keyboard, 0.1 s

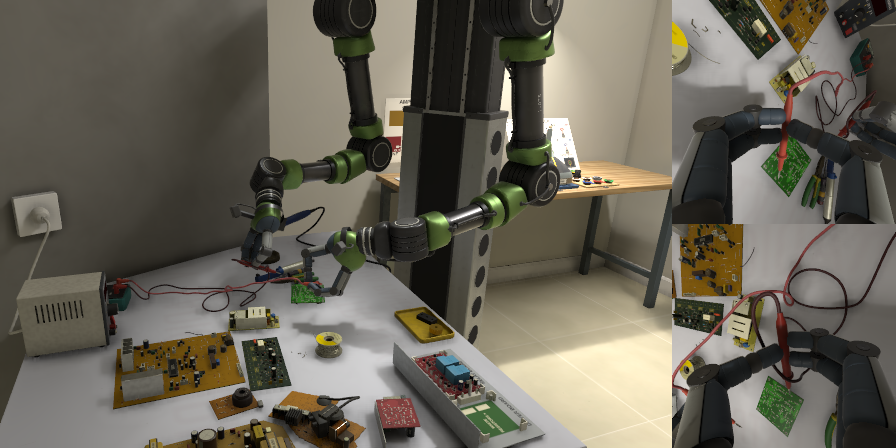R -177 462 1061, -23 87 -43, -47 29 84, 3, tips 0 -9 127, 12 10 130, -12 11 130. L -49 467 983, -71 70 -12, -64 -56 53, 1, tips 0 11 128, 12 -7 129, -12 -8 129. Base. Camera 543, 1 31 95, 100 -2 0

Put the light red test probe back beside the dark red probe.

R> a11 w2 i3 q2 x3 L> x1
